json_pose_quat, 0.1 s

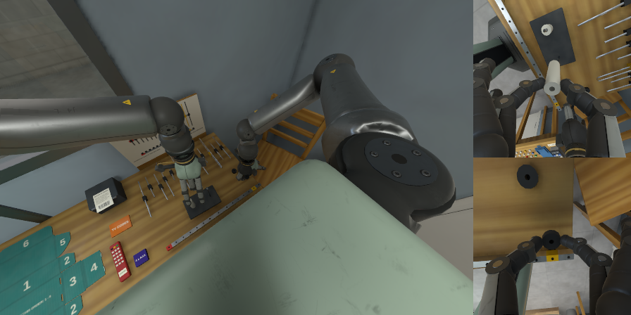R 358 -290 56, 0 -5 -100, -1 -100 5, 22, tips 0 -22 145, 23 91 138, 0 18 147, -23 92 137. L 392 -66 227, -5 3 -100, 87 -49 -6, 17, tips 0 19 145, 23 -79 144, 0 -16 147, -23 -79 145. Base. Camera 111 -44 760, 43 -32 -84, -59 -81 0
{"right": {"position": [0.358, -0.290, 0.056], "rotation": [0.026, 1.000, -0.003, -0.001], "gripper": 0.022, "thumb": [0.000, -0.022, 0.145], "index": [0.023, 0.091, 0.138], "middle": [0.000, 0.018, 0.147], "ring": [-0.023, 0.092, 0.137]}, "left": {"position": [0.392, -0.066, 0.227], "rotation": [0.025, -0.864, -0.503, 0.015], "gripper": 0.017, "thumb": [0.000, 0.019, 0.145], "index": [0.023, -0.079, 0.144], "middle": [0.000, -0.016, 0.147], "ring": [-0.023, -0.079, 0.145]}, "base": [0.000, 0.000, 0.000]}

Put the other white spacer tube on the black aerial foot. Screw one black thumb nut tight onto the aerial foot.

{"right": {"gripper": 0.007, "thumb": [0.000, -0.018, 0.144], "index": [0.023, 0.092, 0.137], "middle": [0.000, 0.013, 0.146], "ring": [-0.023, 0.091, 0.137]}, "left": {"position": [0.383, -0.101, 0.220], "rotation": [0.022, -0.864, -0.503, 0.015], "gripper": 0.002, "thumb": [0.000, 0.014, 0.143], "index": [0.023, -0.080, 0.144], "middle": [0.000, -0.008, 0.144], "ring": [-0.023, -0.080, 0.144]}}
